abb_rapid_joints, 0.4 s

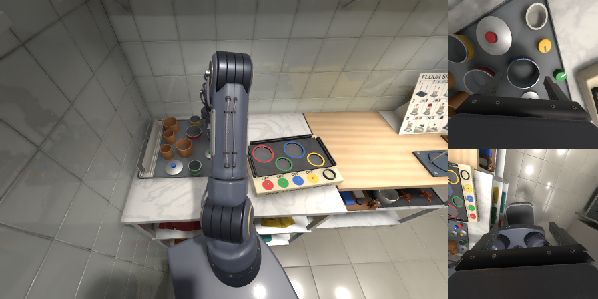R joints -33 16 10 68 -18 109 39, 369 -79 463, 0 0 -100, 0 -100 0, 110. L joints 54 29 -29 84 12 51 -42, 190 667 72, 0 0 -100, 65 -76 0, 91. Torso joints 530. Base. Head 68 52. Camera 0 72 717, 23 57 -79, 93 -37 0
T_ROB_R: MoveAbsJ [-32.7,16.0,10.4,68.1,-18.4,109.3,38.9], vmax, fine, tool0;
T_ROB_R: g_MoveTo 110.0;
T_ROB_L: MoveAbsJ [53.6,29.0,-28.6,84.0,11.7,50.7,-42.3], vmax, fine, tool0;
T_ROB_L: g_MoveTo 91.0;
Set_torso [530.3];
Set_base [0.0,0.0,0.0];
Set_head [68.0,52.1];

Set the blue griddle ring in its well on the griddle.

T_ROB_L: MoveAbsJ [55.2,32.2,-27.4,84.1,13.2,47.4,-43.4], vmax, fine, tool0;
Set_base [0.1,0.0,0.0];
Set_head [67.8,52.0];
